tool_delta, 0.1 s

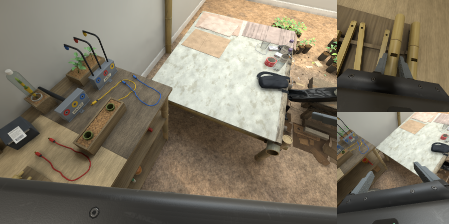R 481 397 265, -32 61 72, 92 0 40, 110. L -690 739 -47, -28 77 -58, -90 0 44, 31. Base. Head 5 57. Camera 795, 0 84 54, 100 0 0

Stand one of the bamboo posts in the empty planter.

R500500500 L520500476500500500469 B500500500
